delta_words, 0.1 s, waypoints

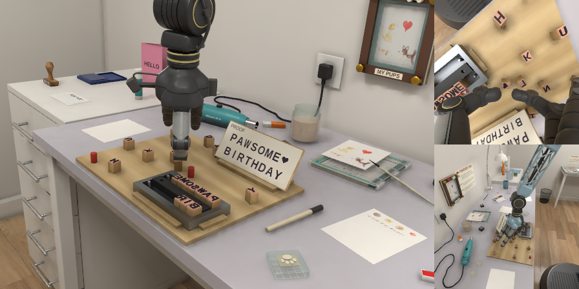R -54 349 807, 0 100 5, -6 -5 100, 18, tips 0 -22 158, 30 125 157, 0 19 160, -30 119 162. Base. Camera 399, 2 38 92, 100 -5 0

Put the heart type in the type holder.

R down 4 near 1 open 1i500500500m500500501r500505496 B499500500
